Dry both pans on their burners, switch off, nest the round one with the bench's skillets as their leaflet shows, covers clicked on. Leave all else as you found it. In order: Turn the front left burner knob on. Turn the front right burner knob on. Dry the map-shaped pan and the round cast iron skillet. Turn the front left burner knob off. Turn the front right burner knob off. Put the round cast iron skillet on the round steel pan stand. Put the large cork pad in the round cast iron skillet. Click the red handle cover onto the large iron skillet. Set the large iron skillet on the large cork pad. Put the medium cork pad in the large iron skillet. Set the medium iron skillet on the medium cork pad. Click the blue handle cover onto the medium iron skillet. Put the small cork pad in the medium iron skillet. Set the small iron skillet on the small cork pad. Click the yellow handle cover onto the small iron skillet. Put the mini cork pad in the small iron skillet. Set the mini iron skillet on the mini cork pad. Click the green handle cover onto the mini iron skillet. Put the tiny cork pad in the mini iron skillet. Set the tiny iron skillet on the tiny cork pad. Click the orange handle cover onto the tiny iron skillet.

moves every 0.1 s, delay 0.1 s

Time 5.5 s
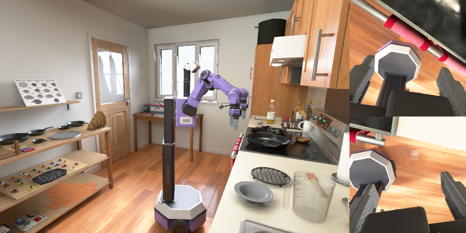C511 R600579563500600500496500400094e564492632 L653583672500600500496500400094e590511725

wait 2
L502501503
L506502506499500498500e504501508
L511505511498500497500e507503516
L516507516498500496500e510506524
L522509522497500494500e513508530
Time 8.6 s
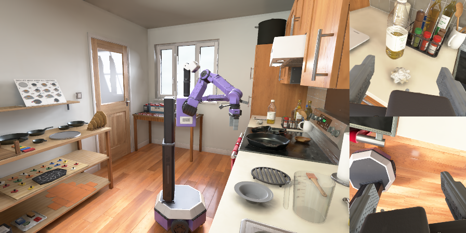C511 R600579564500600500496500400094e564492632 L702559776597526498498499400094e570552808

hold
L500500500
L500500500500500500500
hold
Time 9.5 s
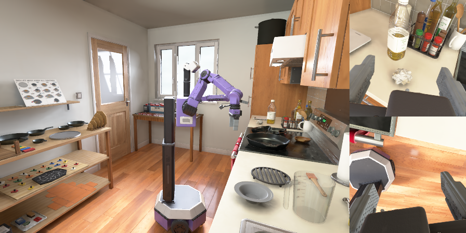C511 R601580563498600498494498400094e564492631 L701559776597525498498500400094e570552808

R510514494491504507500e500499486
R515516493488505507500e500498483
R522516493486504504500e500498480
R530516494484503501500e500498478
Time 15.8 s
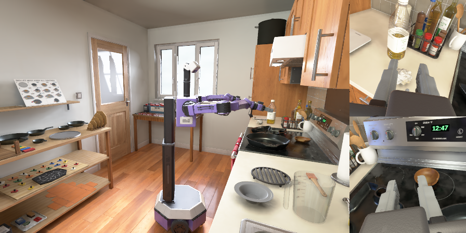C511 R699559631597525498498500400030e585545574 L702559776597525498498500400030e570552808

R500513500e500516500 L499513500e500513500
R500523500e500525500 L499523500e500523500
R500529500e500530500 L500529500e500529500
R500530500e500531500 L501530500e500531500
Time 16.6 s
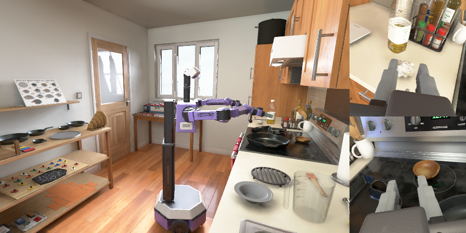C511 R699571631597525498498500400030e585558574 L702571776597525498498500400030e570564808

hold
hold
hold
B506500494
B518500482
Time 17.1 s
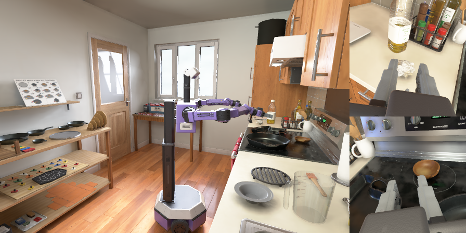C511 R699571631597525498498500400030e585558574 L702571776597525498498500400030e570564808

R502502498 L502501498 B531499467
R505505496 L506504496 B543498454
L506503495 B553497444
R502502496 L503501496 B560497439
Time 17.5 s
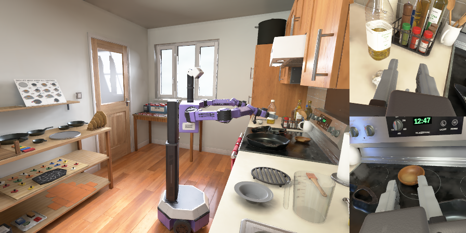C511 R706571610596525488487500401030e588558563 L725571754596525488487500401030e604564797

B562496436
B562496435
B559497439
L499499499 B553497447
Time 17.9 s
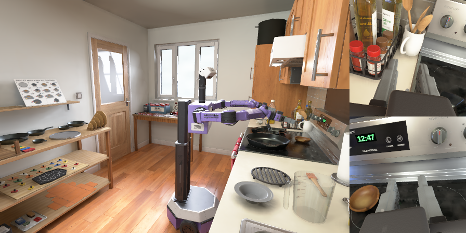C511 R715571571592525470469500405030e590558548 L761572708592525469469500405030e650564775

B543498455
B531499468
R497497503 L496497504 B518499483
R497496505
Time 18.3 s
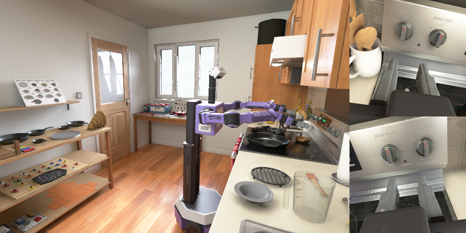C511 R718572547588526460458500409030e590558541 L779572678588525460458500409030e671564761

R498497505 L497497505
hold
hold
L501501499
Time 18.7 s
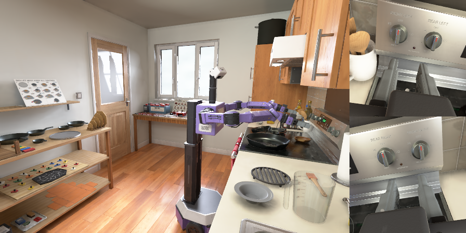C511 R717571547588525459457500410030e590558540 L779571677588525459457500410030e673564760

hold
hold
hold
R514502486 L519502497 B500500500
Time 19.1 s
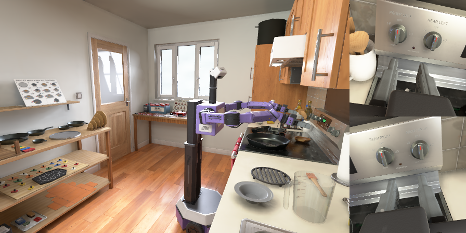C511 R717571546587525459457500410030e590558540 L780571677588525459457500410030e673564760

R529505471 L539505494
R541508459 L556507491
R545509455 L562508490
R542508460 L556507490
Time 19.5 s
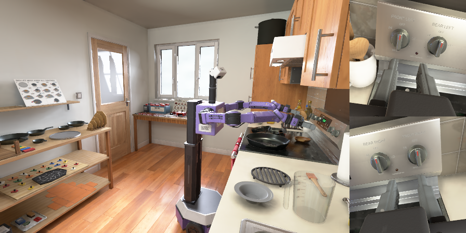C511 R724572539587526459457500410030e594558542 L788572675587525458457500410030e677563753

R537506467499500499500 L547505491
R532505476 L538504490
R528505482 L531504490
R520505489 L521503492
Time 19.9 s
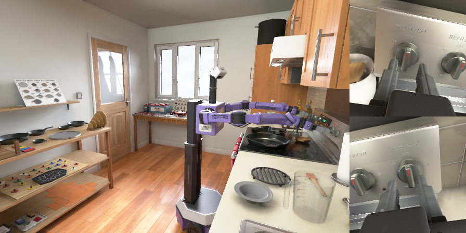C511 R736575528587525458457500410030e604559549 L804575672587525458457500410030e684562738

hold
hold
hold
hold
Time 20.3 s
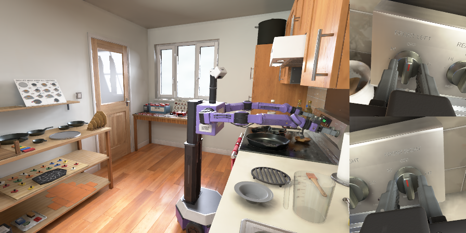C511 R741576525587525458457500410030e609560553 L810576670587525459457500410030e686562730

hold
R500500500500500500470 L501500499500500500470
L500500500
hold
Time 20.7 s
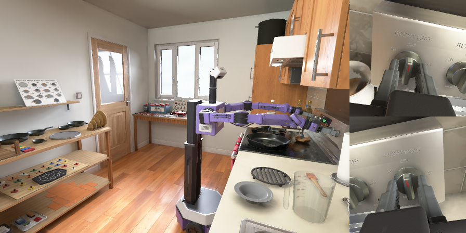C511 R741576525587525458457500410022e609560553 L810576670588525459457500410012e686562730

R500499501
R500499501498499501500 L499500500498500501500
R500499501489497505500 L499500500489497505500
R500499501479494510500e501495501 L499500500478494510500e501505500
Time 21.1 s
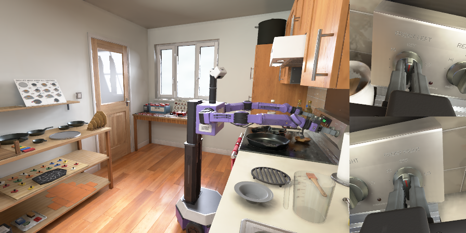C511 R741576525588525459458497409011e609560553 L810576670588525459458497409011e686562730

R500499501470492514500 L499500500470491514500
R500499501465490516500 L499500500465490516500
R500499501463490517500 L499500500463490517500
R500499501463490518500 L499500499463490517500
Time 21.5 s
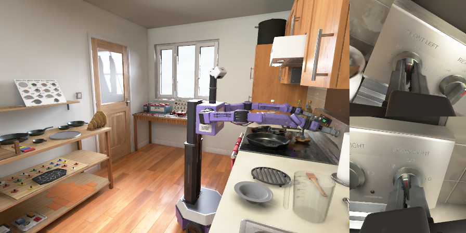C511 R741576525588525459470461413011e609557554 L810576670588525459470461413011e686563730

R500499501463490518500 L499500499463490517500
R500499501465490517500 L499500499465490516500
R500499501474493512500 L499500499474493512500
L499500499484496507500
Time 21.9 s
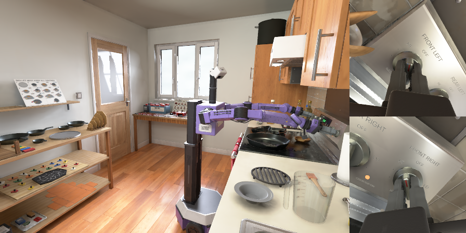C511 R741576525588525459487430430011e610554555 L810576670588525459486430429011e686564730

hold
hold
hold
hold
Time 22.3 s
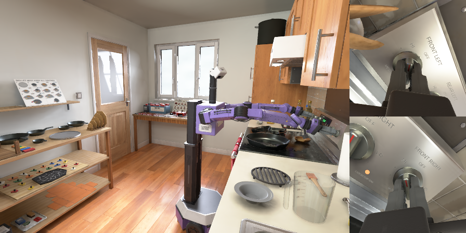C511 R741576525588525459491424435011e610552556 L810576670588525459491424436011e686564730

R500499501499500500519 L499499500500500500519
hold
hold
hold
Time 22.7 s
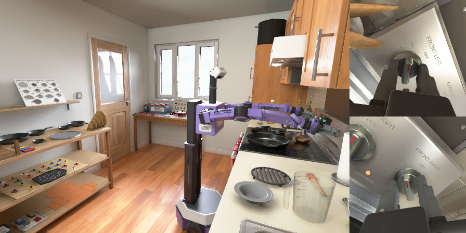C511 R741576525588525459491424436030e610552556 L810576670588525459491424436030e686564730

R498500501 L498499501
R487497507 L487497506e495503521
R474493513501501501500e474491480 L473493512501500501500
R463490521503502502500 L461492516503502502500
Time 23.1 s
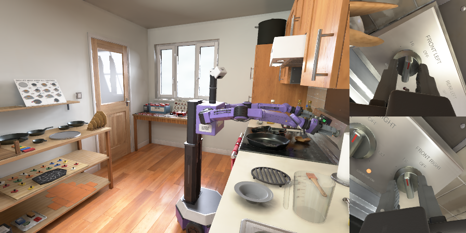C511 R740576526587525458491424436030e609552555 L808576671587525459492424436030e686564732

R459490527506504504500 L454491515505504504500
R460493532510506507500 L452495511509507507500
R463499536513509510500 L451502506513510510500
R465503540516511512500 L450506503516512512500
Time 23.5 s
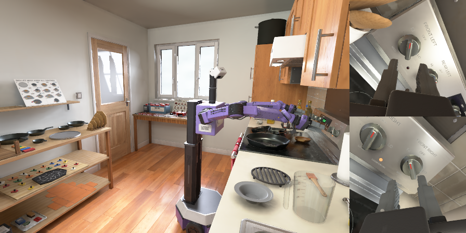C511 R726573536583533456492429430030e598545548 L793573676584533456492429430030e680562749

R464505542518513514500e493480505 L449508501518513513500
R464504543519513515500e496481507 L447508501519514514500
R463504544519513515500e499481509 L447508501519514515500
R464503544519513515500e500480511 L447507502519514515500
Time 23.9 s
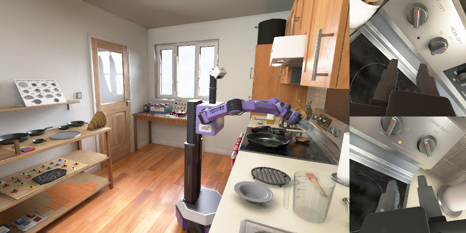C511 R717574547573550454491441420030e596540549 L779576676574550454491440420030e676560755

R464504545519513515500e501481512 L447507502519514515500
R464504545519513515500e502481513 L447507503519514515500
R464503546519513515500e502482514 L447507503519514515500
R463502545519513515500e502482514 L447507503519514515500
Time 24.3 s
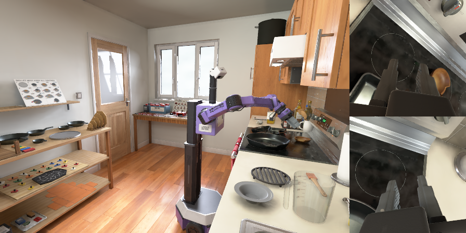C511 R704575562556571458486458410030e596533553 L761578677556571458486457411030e673558759

R463502546519513515500e503483515 L447506503519514514500
R463502546519513515500e502483514 L447506504520514514500
R464502547519513514500e502484514 L447506504520514514500
R463502547519514515500e502485514 L447505505519514515500
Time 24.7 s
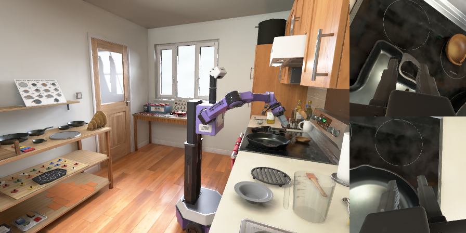C511 R693576577539586467478474406030e596528557 L744580679539586467478474406030e672555760

R463501547519514515500e501486513 L447505505519514515500
R464500548519513515500e501488512 L447504505519514515500
R464500548519513514500e500489511 L448504506520514515500
R464500548519513514500e499490510 L448504506520514515500
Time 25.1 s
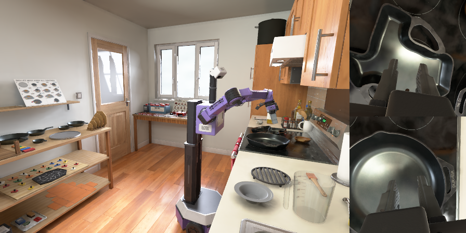C511 R683576589524595479469487406030e596525560 L730581680524595479469487406030e672553759

R465499546518513514500e498492508 L450503506519513514500
R474499534514510511500e499495505 L463502504514509510500
Re500497503
hold
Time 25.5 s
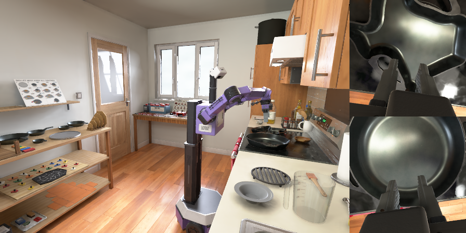C511 R673576602510599494458498409030e596522563 L716582682510599494458499409030e672550757

L497500500501501502500
L499500500
hold
hold
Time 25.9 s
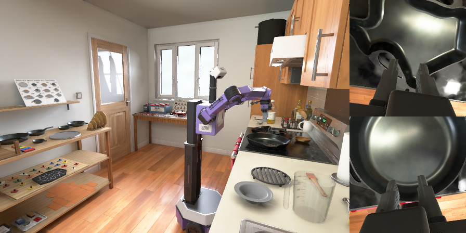C511 R673576603508600496457500410030e596521563 L715582682508600496457500410030e673549756

hold
hold
hold
hold
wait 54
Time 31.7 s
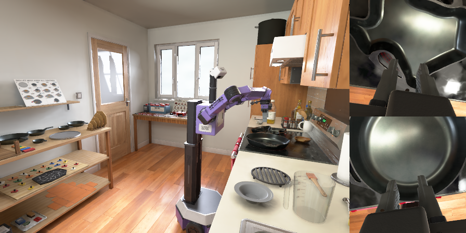C511 R673576603508600496457500410030e596521563 L715582682508600496457500410030e673549756

hold
hold
hold
hold
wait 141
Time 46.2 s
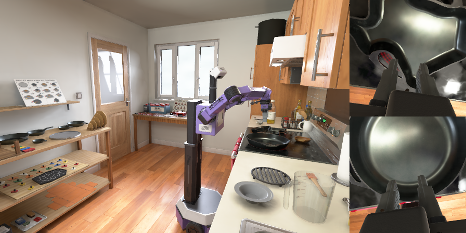C511 R673576603508600496457500410030e596521563 L715582682508600496457500410030e673549756

hold
hold
hold
hold
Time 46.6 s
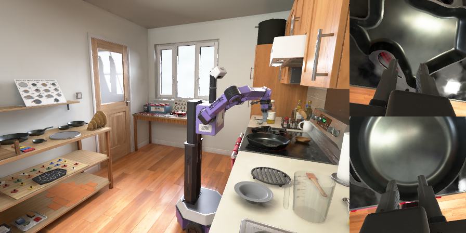C511 R673576603508600496457500410030e596521563 L715582682508600496457500410030e673549756

hold
hold
hold
hold
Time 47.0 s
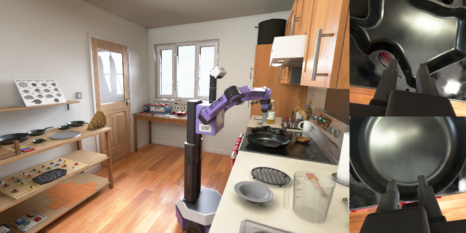C511 R673576603508600496457500410030e596521563 L715582682508600496457500410030e673549756

hold
hold
hold
hold
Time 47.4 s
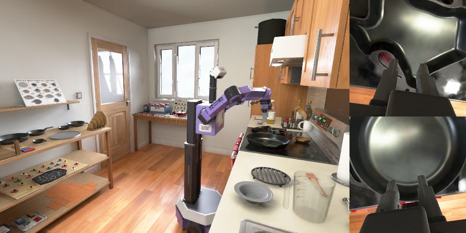C511 R673576603508600496457500410030e596521563 L715582682508600496457500410030e673549756

hold
hold
hold
hold
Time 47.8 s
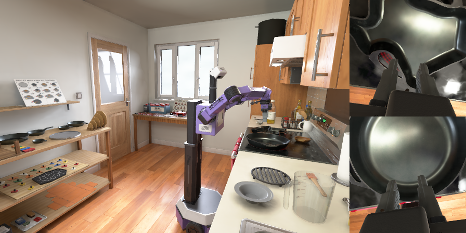C511 R673576603508600496457500410030e596521563 L715582682508600496457500410030e673549756

hold
hold
hold
hold
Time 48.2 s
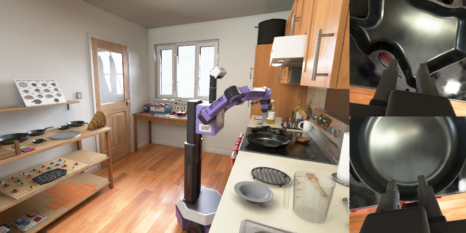C511 R673576603508600496457500410030e596521563 L715582682508600496457500410030e673549756

hold
hold
hold
hold
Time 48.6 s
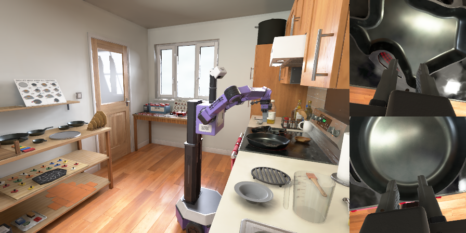C511 R673576603508600496457500410030e596521563 L715582682508600496457500410030e673549756

hold
hold
hold
hold
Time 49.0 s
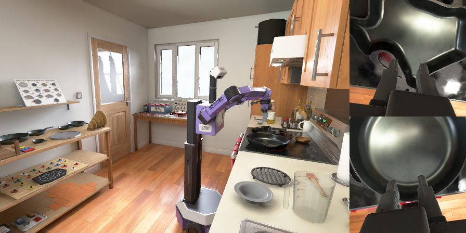C511 R673576603508600496457500410030e596521563 L715582682508600496457500410030e673549756

hold
hold
hold
hold
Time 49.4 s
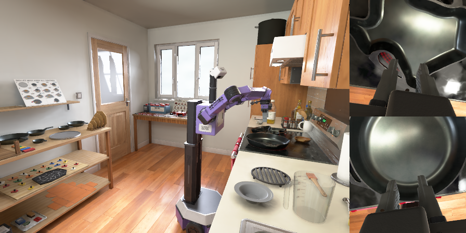C511 R673576603508600496457500410030e596521563 L715582682508600496457500410030e673549756

hold
hold
hold
hold
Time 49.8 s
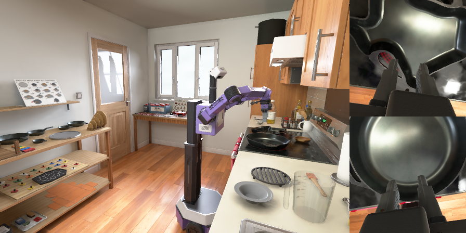C511 R673576603508600496457500410030e596521563 L715582682508600496457500410030e673549756

hold
hold
hold
hold
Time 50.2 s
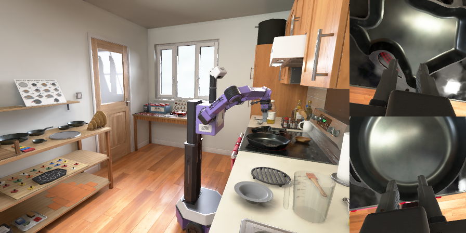C511 R673576603508600496457500410030e596521563 L715582682508600496457500410030e673549756

hold
hold
hold
hold
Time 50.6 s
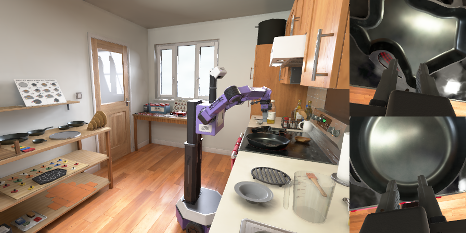C511 R673576603508600496457500410030e596521563 L715582682508600496457500410030e673549756

hold
hold
hold
hold
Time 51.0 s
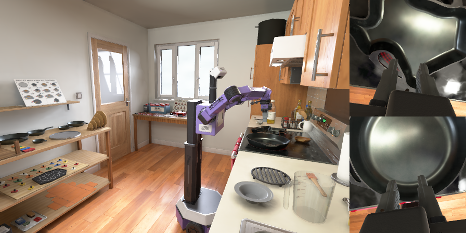C511 R673576603508600496457500410030e596521563 L715582682508600496457500410030e673549756

hold
hold
hold
hold
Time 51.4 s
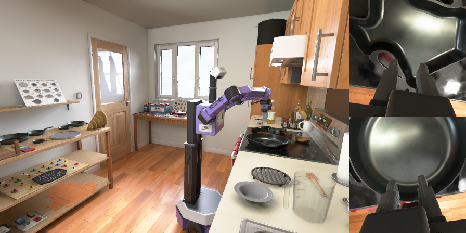C511 R673576603508600496457500410030e596521563 L715582682508600496457500410030e673549756

hold
hold
hold
hold
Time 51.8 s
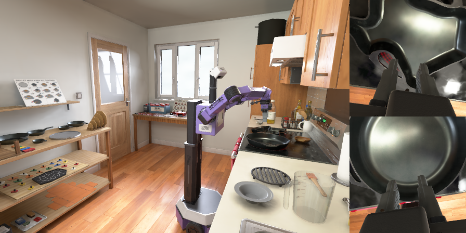C511 R673576603508600496457500410030e596521563 L715582682508600496457500410030e673549756

hold
hold
hold
hold
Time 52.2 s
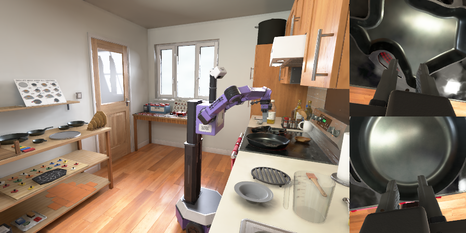C511 R673576603508600496457500410030e596521563 L715582682508600496457500410030e673549756

hold
hold
hold
hold
